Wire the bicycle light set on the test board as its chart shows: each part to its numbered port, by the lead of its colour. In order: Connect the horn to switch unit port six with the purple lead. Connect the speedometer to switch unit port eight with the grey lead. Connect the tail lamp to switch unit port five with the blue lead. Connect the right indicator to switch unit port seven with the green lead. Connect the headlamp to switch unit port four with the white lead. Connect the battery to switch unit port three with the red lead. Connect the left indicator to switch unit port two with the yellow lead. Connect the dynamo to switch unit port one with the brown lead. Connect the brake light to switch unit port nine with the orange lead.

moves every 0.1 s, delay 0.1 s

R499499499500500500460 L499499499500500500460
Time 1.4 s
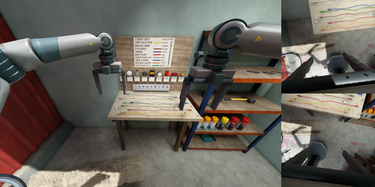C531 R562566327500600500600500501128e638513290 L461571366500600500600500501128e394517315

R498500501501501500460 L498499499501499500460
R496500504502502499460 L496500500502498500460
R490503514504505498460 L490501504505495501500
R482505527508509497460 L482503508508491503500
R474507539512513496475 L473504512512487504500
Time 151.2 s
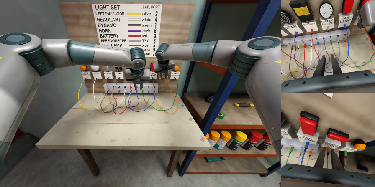C531 R548570425523579557596472499022e590514323 L498575389500582558600500499022e418511321

R500493491 L490495497
R499485478 L479490494
R499476461500500502500 L466484490
R500470446500500504500 L458480488
R502468435499500506500e537474470 L455479487
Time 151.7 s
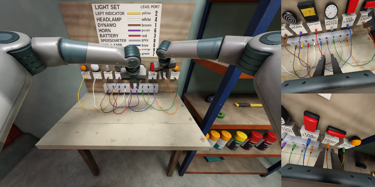C531 R548566417522579558596473499022e593511320 L491572387500582558600500499022e413510319

R503469430499500509500e542476466 L453479487
R504472427499500511500e547481463 L449477486
R505475426499500514500e550488461 L443475485
R504476426499500516500e551494460 L438473483
R504479434499500515500e546498464 L434471482
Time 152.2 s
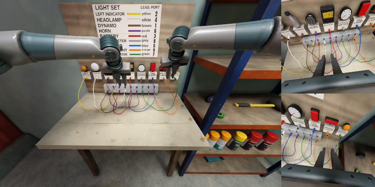C531 R549555391511581558599487499022e610502306 L471563383500582558600500499022e395508311

R503483448499500512500 L433470482
R502489465499500508500 L435471483
R501494481 L440474485e459504465
L452480488e470503472
L469487491
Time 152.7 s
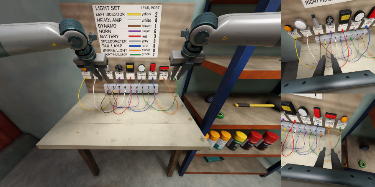C531 R550550375500582558600500499022e624501296 L446552377501582558600500499022e375510296

L484493494
L494496497
hold
hold
hold
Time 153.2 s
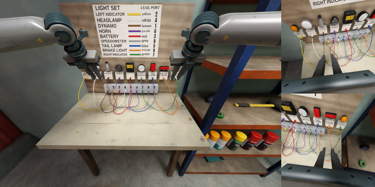C531 R550550374500582557600500499022e625501295 L440550375500582558600500499022e369510291

hold
hold
hold
hold
hold
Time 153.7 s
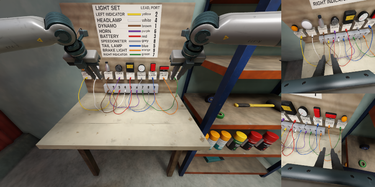C531 R550550374500582557600500499022e625501295 L440550375500582558600500499022e370510291

hold
hold
hold
hold
hold
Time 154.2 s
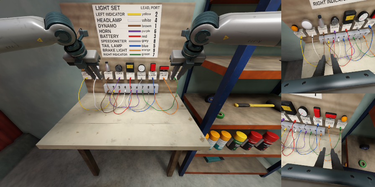C531 R550550374500582557600500499022e625501295 L440550375500582558600500499022e370510291

done
